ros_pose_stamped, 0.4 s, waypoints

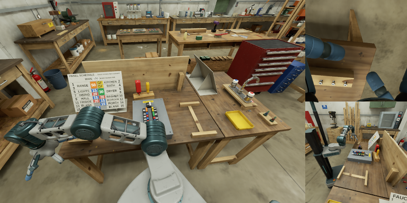R 542 376 96, 10 4 -99, 91 39 11, 52, tips 0 -34 133, 124 0 138, 0 37 140, -124 0 138. Base. Head -38 43. Camera 5 112 755, 58 -45 -68, -61 -79 0
pose: {position: {x: 0.5416, y: 0.3757, z: 0.0958}, orientation: {x: 0.549, y: 0.834, z: 0.043, w: 0.031}}
gripper: {position: 0.0520}
thumb: {thumb_x: 0.0000, thumb_y: -0.0340, thumb_z: 0.1331}
index: {index_x: 0.1239, index_y: 0.0000, index_z: 0.1379}
middle: {middle_x: 0.0000, middle_y: 0.0371, middle_z: 0.1398}
ring: {ring_x: -0.1240, ring_y: 0.0000, ring_z: 0.1379}
base: {forward: 0.0000, left: 0.0000, turn_left: 0.000}
head: {pan: -0.658, tilt: 0.749}

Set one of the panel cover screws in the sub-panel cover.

pose: {position: {x: 0.6269, y: 0.3225, z: 0.0658}, orientation: {x: 0.715, y: 0.699, z: 0.012, w: 0.008}}
gripper: {position: 0.0269}
thumb: {thumb_x: 0.0000, thumb_y: -0.0223, thumb_z: 0.1276}
index: {index_x: 0.1235, index_y: 0.0000, index_z: 0.1385}
middle: {middle_x: 0.0000, middle_y: 0.0229, middle_z: 0.1276}
ring: {ring_x: -0.1237, ring_y: 0.0000, ring_z: 0.1383}
head: {pan: -0.653, tilt: 0.748}
